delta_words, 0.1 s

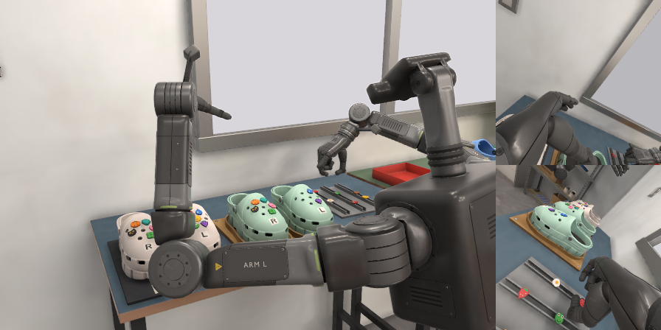R 261 418 1307, -7 100 -1, -89 -7 -44, 16, tips 17 25 107, 17 69 108, 6 43 74, -10 40 66, -22 39 60. L -99 150 991, 58 38 72, 77 3 -64, 96, tips 15 12 123, 21 -106 124, 4 -106 125, -13 -107 122, -28 -104 102. Base. Camera 509, -1 27 96, 100 3 0

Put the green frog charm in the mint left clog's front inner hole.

R right 21 down 33 away 27 ccw 9 tipright 2 open 1t500500500i500499500m500500500l500500500 L right 0 tipaway 0 B500500500
